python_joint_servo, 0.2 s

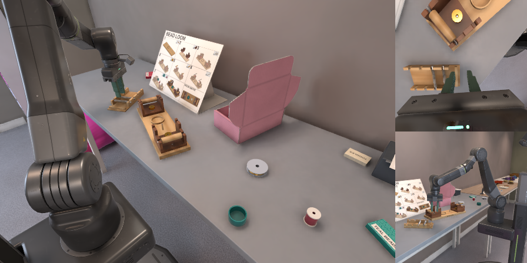R joints -58 37 76 0 66 113, 399 417 105, 0 0 -100, -82 -58 0, 28. Torso joints 387. Base. Camera 54 -440 514, 55 59 -59, 72 -70 -3
arm.servo_j([-1.011, 0.654, 1.331, -0.006, 1.156, 1.970])
arm.gripper.move(0.028)
torso.move(0.387)
base.move(0.000, 0.000, 0.000)

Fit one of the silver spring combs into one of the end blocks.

arm.servo_j([-1.032, 0.767, 1.171, -0.002, 1.196, 2.055])
